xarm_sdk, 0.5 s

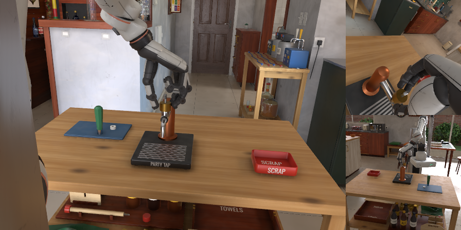R 539 -358 179, 0 1 -100, 10 -99 -1, 38, tips 21 37 176, 33 97 178, 9 96 177, -14 57 94, -30 55 85. Camera -264 -118 443, 89 -30 -34, -31 -95 3
arm.set_servo_cartesian([538.5, -358.2, 179.5, -179.7, -0.3, 5.9])
arm.set_gripper_position(238)
arm.move_thumb(21.3, 36.9, 176.1)
arm.move_index(33.3, 96.7, 178.0)
arm.move_middle(9.2, 96.2, 177.4)
arm.move_ring(-14.0, 57.5, 93.8)
arm.move_little(-30.1, 55.3, 84.8)

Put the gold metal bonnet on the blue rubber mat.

arm.set_servo_cartesian([540.1, -360.2, 178.5, -180.4, 0.1, -47.3])
arm.set_gripper_position(218)
arm.move_thumb(21.3, 38.9, 176.1)
arm.move_index(33.3, 93.2, 178.0)
arm.move_middle(9.2, 93.7, 177.3)
arm.move_ring(-14.1, 57.6, 93.8)
arm.move_little(-29.8, 55.2, 84.8)
